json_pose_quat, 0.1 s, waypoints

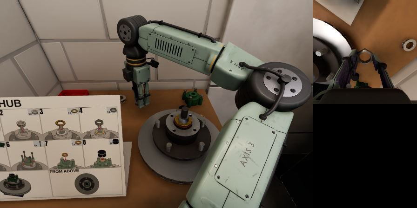R 682 98 139, 0 0 -100, 76 65 -1, 40. Base. Camera 241 6 489, 76 5 -64, 7 -100 0
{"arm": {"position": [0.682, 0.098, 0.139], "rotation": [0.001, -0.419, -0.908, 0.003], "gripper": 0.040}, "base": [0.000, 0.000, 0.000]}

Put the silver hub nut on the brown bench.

{"arm": {"position": [0.685, 0.102, 0.111], "rotation": [-0.002, -0.460, -0.888, 0.000], "gripper": 0.028}}
